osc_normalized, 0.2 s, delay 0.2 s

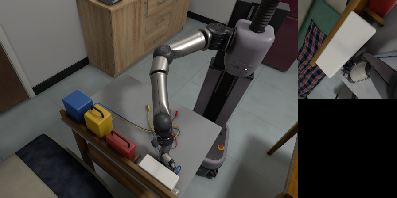R 645 -144 40, 50 81 -29, 7 -37 -93, 2, tips 13 36 101, 16 53 107, 1 49 108, -8 34 55. Base. Camera 992 -169 788, -65 -20 -73, -36 93 7

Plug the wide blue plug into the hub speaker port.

[0.000, 0.000, 0.000, 0.000, 0.000, 0.000, 0.20, 0.003, 0.011, -0.001, -0.001, 0.031, -0.001, -0.007, 0.022, 0.003, 0.000, 0.000, 0.000, 0.000, 0.000, 0.000]
